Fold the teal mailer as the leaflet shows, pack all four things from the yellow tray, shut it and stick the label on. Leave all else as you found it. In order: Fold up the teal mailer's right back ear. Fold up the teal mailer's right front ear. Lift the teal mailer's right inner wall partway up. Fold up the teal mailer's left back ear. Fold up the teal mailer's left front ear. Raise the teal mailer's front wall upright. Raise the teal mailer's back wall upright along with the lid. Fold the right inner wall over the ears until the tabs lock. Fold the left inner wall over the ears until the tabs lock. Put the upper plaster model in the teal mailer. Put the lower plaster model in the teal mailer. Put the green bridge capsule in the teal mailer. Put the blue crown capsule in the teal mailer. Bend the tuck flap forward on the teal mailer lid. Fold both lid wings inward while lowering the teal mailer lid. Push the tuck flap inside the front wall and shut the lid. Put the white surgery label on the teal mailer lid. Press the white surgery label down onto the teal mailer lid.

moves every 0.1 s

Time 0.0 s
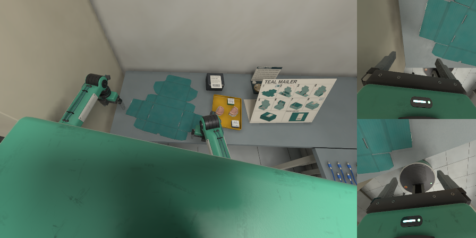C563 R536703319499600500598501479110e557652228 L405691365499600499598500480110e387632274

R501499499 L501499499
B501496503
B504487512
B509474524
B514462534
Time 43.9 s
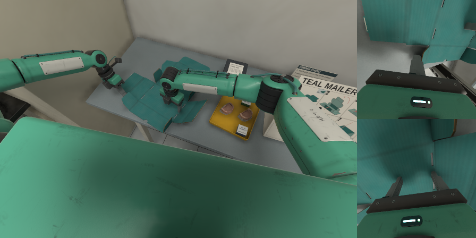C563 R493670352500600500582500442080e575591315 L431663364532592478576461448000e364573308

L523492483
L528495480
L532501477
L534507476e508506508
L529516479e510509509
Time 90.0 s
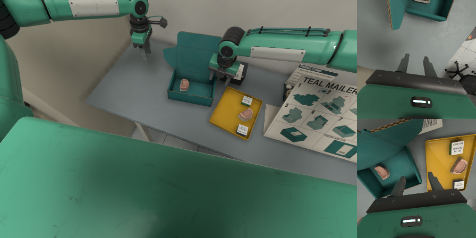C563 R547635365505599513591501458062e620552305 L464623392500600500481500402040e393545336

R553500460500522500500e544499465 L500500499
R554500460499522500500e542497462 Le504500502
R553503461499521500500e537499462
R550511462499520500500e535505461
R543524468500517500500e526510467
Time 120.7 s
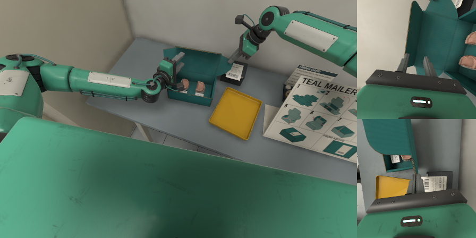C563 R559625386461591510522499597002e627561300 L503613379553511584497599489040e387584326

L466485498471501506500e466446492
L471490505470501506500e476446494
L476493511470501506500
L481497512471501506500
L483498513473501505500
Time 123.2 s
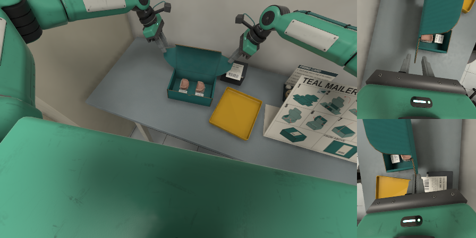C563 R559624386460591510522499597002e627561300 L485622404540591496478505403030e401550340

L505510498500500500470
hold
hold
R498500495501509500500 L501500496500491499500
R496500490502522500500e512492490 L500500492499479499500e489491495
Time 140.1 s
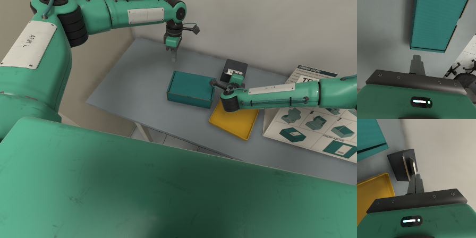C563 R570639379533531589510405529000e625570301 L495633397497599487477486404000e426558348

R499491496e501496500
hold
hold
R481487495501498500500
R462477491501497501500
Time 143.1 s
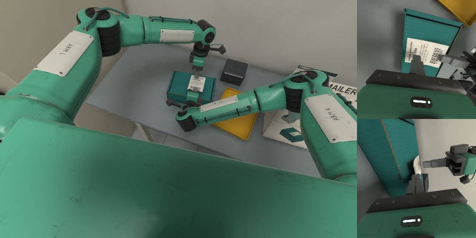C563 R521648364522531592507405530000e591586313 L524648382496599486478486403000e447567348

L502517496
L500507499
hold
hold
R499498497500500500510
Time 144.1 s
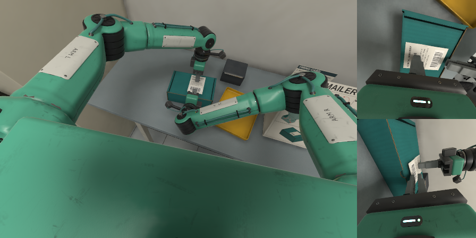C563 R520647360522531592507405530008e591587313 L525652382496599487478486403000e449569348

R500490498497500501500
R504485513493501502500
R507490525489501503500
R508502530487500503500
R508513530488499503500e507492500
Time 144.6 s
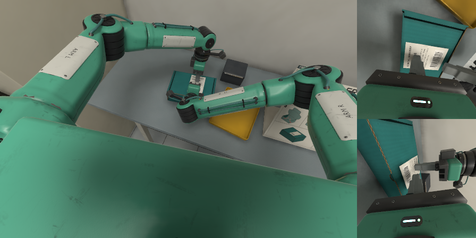C563 R522644367522545587511411543000e595581314 L525652382496599487478486403000e449569348

R507519523491500503500
R504516513495500502500
R501510504
R500504499
hold
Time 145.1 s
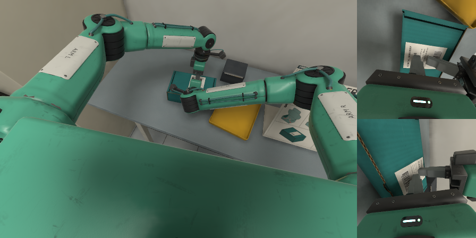C563 R524650374520552583513415551000e596582313 L525652382496599487478486403000e449569348

hold
hold
R499501495 L500505498
R498501491 L500506498
R496502484499500500500
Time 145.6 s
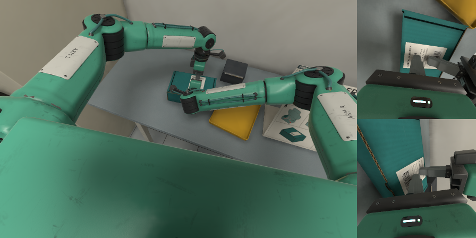C563 R524650373520552583513415551000e596582313 L525652382496599487478486403000e449569347

R495502478
R495502477e498503500
R495503479
R497504486 L500505499
R498506492 L500504499
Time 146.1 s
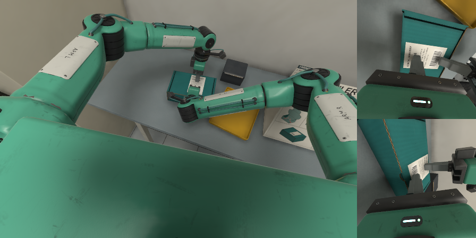C563 R522650364520551583513414550000e595584313 L525652382496599487478486403000e449569348

L500503500
L501502502
L503502510
L504502515
L500503502e501500499
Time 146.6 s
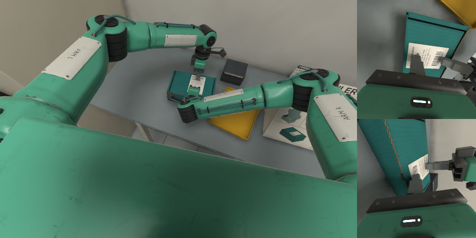C563 R522651364520551584513414549000e595584313 L526652385496599486478485404000e452570348

L496504485e488497501
L492503472e482497502
L491504467
L494504477
L497503489
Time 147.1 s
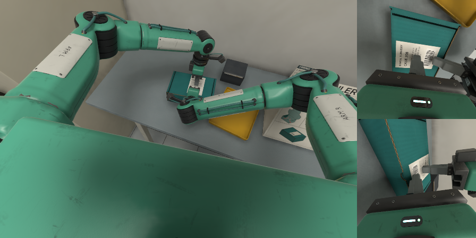C563 R521651363520552583513414550000e595584313 L523652376497599488478488403000e444568348

L499503495
hold
R501503500 L499501497
R501495500 L499493497
R501485499499500500540 L498482497499500500540
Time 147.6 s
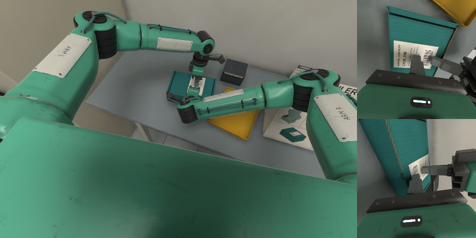C563 R521650363520553583513415551000e595584313 L523651374497599487478487403000e443568348

R504472494500500500540 L491469501500500500540
R509465488500500500540e515479500 L481462503500500500540e480478503
R516469480500500500540e521480497 L470466505500500500540e472479501
R521476475500500500526e525485493 L462473508500500500528e466485500
R524481473e527489491 L458478509e466488496
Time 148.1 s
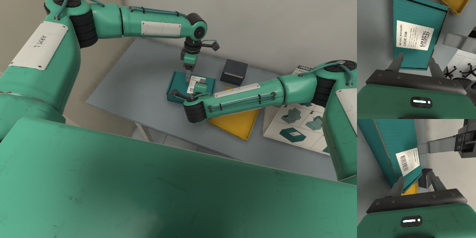C563 R527636355520553582513415552070e604576312 L511636377497599487478487403070e430558348

R525481473e527489489 L458478509e465488496
R525481472e526490488 L458478509e467489495
R524482473e524490488 L461479508e470490493
R515489483e515492493 L475486505
R505496494e505496498
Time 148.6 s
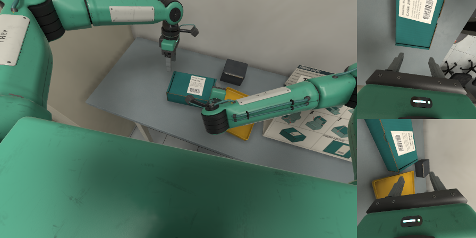C563 R539627343520553582513415552070e617570306 L492625381497599487478487403070e413552345

Re500500500
hold
hold
hold
R500499498 L500499498
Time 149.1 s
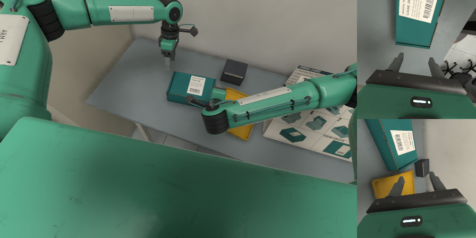C563 R539628343520553582513415552070e616570306 L491625381497599487478486403070e413552345

L500499498
hold
hold
L518508502500500500460
L536517505500501500460
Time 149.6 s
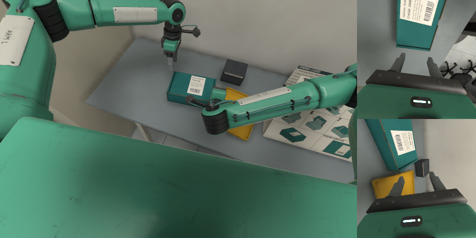C563 R540627343520553582513415552070e617570306 L497628382497599487478486403051e416553346

R501500499 L546522506500501500460
L544521506500500500460e549515507
L541523505e548516504
L537526505e546519501
L525535503e535524498
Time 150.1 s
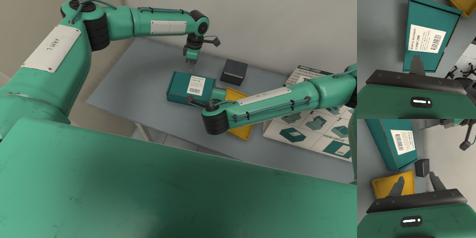C563 R539628342520553582513415552070e616570306 L518641386497599486478486404000e440561348

L513539501501501500500e525525497
L504532499e514520497
L500518499
L499506500
L499505499
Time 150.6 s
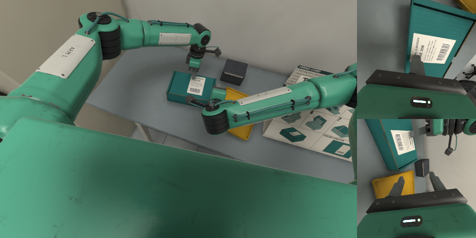C563 R539627343520553582513415551070e616570307 L520652387496599487477487404000e446568348

hold
hold
L499495499
L498484499500500500540
L493470498500500499540
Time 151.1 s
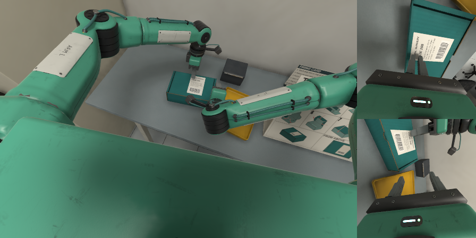C563 R539627343520553582513415552070e616570306 L519648386496599487477486404019e445567347

L485461496500499500540
L474464494500499500540e472477502
L466472493
L461477493
L460478492
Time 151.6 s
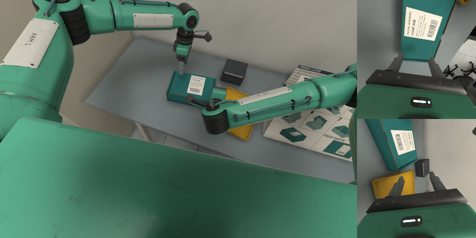C563 R539627343520553582513415552070e616570306 L504632383497599487477487403070e428556348

L460478492
L463480492
L477486495e481492496
Le496496499
hold
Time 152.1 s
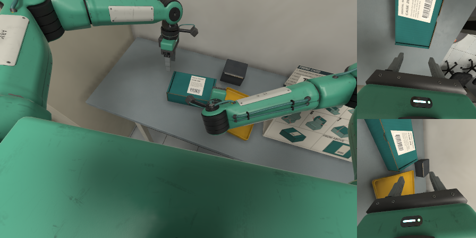C563 R540628343520553582513415552070e617570306 L492625381497599487477487404070e413552345

hold
L500499499500499500500
hold
R500501506498506504472 L503508499501500496460
R500504519494517511500 L509524500503500489460
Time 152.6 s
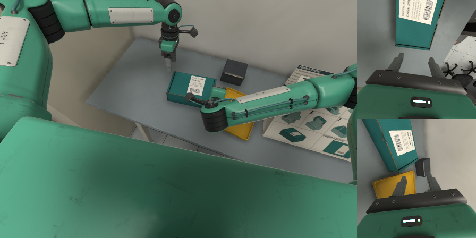C563 R539628344521554581516416552055e616571306 L492627381499599487478488403070e413553345

R499507528490525517500 L512537501504500485460
R497507530489527519500 L512540502505499483460e488529494
R496506529489527519500 L510539501504499486471e491527494
R496506529489527519500 L506537500503500492500e498524496
R496507528489527518500 L503530499e505518499
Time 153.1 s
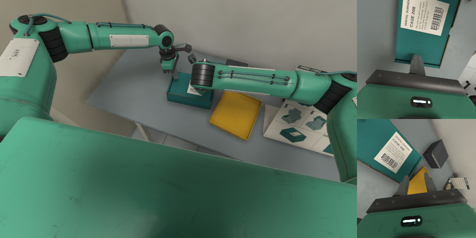C563 R538632361533580550570444544042e610581307 L498649382523597494477500403000e408567342

R495508527490527518500 L501521499501500499500
R493510526490527519500 L501511499
R490511525490527519500e477514505 L500505498
R488514524489527518500e474512506
R486516524489527518500
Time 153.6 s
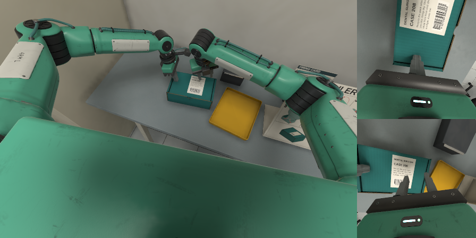C563 R532639376520597516597479508042e598589310 L498652383524597495477501403000e408570342

R486519523490526518500
R486522522491526518500
R489526516493520514500
R495527507497509506500
R499521501500502501500
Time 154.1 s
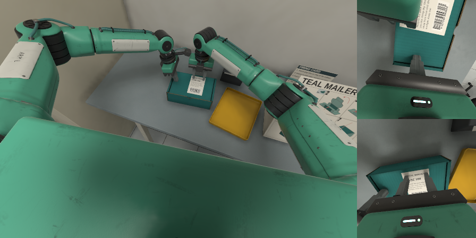C563 R527650384500600499597500476042e585596311 L498652383524597495477501403000e408569342

R501510499501500500500
hold
hold
R500504495
R498503489
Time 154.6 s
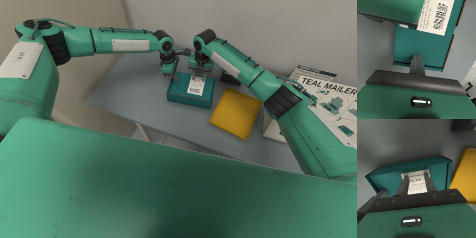C563 R526652383500600501597500476042e585597310 L498652383524597495477501403000e408570342

R496503482
R495503478
R495504475e509507494
R495504474
R495504474
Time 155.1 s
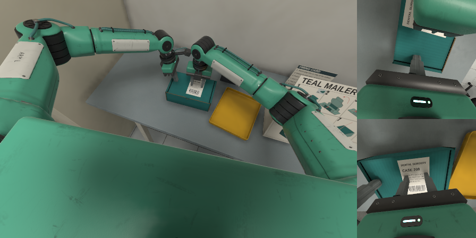C563 R524652373500600502597500476042e590601307 L498652383524597495477501403000e408569342

R494504475 L500506499
R494504475
R495505477
R497504485
R499504492
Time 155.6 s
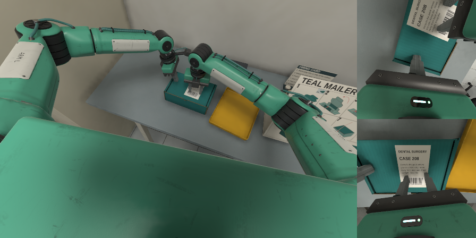C563 R521652364500600502597500476042e593604304 L498652383524597495476501403000e408570342

hold
hold
R501494498 L500496500
R502484497499500501528 L499486500500500500540
R507470496 L498474500500500500540
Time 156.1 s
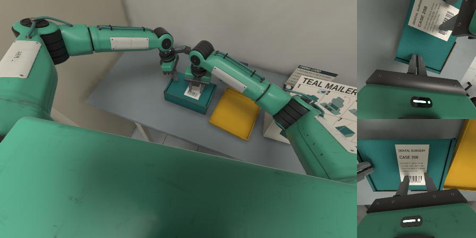C563 R522648362500600500597500476052e594603303 L497648382524597494476500403015e407568341

R513463490e516485502 L494467499500500500540
R523466485 L489468500500500500540
R531473482 L484472502500500500526e488485497
R534478481e537482491 L481475504
R534478481e539475491 L480475505
